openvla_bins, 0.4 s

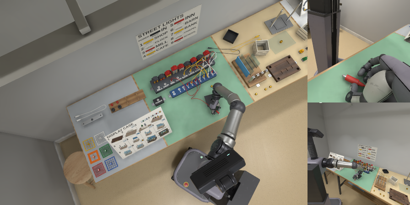R 482 71 1686, 48 61 63, -72 69 -12, 10, tips 14 23 90, 14 56 91, 6 36 62, -9 34 56. Base. Camera 1687, -9 -27 -96

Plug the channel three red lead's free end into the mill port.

129 130 131 128 128 128 34 128 128 128 128 128 128 128 128 128 128 128 128 128 128 128
